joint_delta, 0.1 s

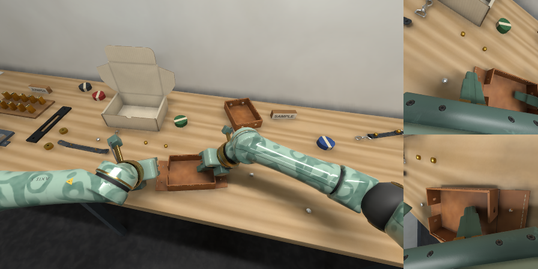R joints 55 26 -70 95 78 -65 -118, 490 2 797, 18 57 -80, 28 -81 -51, 0. L joints 66 47 -91 127 41 -93 -53, 474 165 846, 68 -4 -74, 12 -98 16, 0. Torso joints 296. Base. Head 0 48. Camera 160 0 1330, 67 0 -74, 0 -100 0

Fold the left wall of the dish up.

R497497497491498500497500 L482498473476420528473500 B500500500
